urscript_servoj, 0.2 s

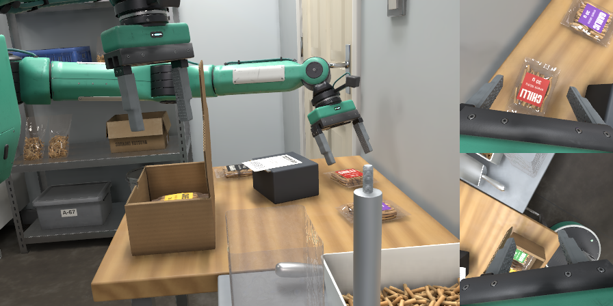R joints 116 46 -94 114 -75 100 -64, 509 -215 1039, 8 -11 -99, -76 -65 1, 68. L joints 83 17 -75 34 96 -69 -51, 877 179 850, 27 -42 -86, -89 -46 -5, 104. Torso joints 513. Base. Camera 597 -817 1146, 0 96 -26, 100 -2 -7
servoj([2.0176, 0.8092, -1.6323, 1.9857, -1.3085, 1.7538, -1.1089]) # right
rq_move(97) # right
servoj([1.4419, 0.3036, -1.3022, 0.6018, 1.6772, -1.2058, -0.8977]) # left
rq_move(15) # left
set_torso([0.513])
set_base([0.000, 0.000, 0.0000])

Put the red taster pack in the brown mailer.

servoj([2.0174, 0.8080, -1.6326, 1.9844, -1.3085, 1.7541, -1.1092]) # right
servoj([1.4101, 0.3118, -1.2920, 0.6111, 1.6738, -1.1846, -0.9075]) # left
set_base([0.000, 0.000, 0.0002])
